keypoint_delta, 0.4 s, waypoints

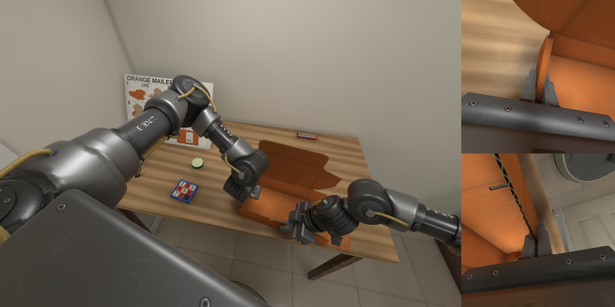R 183 644 231, -38 91 18, -35 4 -94, 2. L 62 649 377, 17 87 47, 94 0 -34, 9. Base. Head 27 49. Camera 687, 0 76 65, 100 0 0

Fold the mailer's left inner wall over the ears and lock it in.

R502503501497500493500500501 L500527500494499503502499500 B500500500
